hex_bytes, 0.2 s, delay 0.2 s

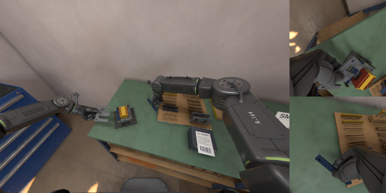R 57 531 440, -48 85 -21, 70 52 49, 1, tips 12 32 104, 20 45 106, 4 46 104, -8 35 47, -18 35 43. L -283 513 349, 98 17 7, 18 -98 -8, 0, tips 14 -32 104, 20 -45 105, 7 -45 105, -9 -36 47, -18 -35 43. Base. Head 0 46. Camera 1463, 0 72 69, 100 0 0

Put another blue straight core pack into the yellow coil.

80F6BB91D8B3888919FFF8008008008008008008008008008008008008008008007F27B68267D584D7ADFFF800800800800800800800800800800800800800800800800800800800800
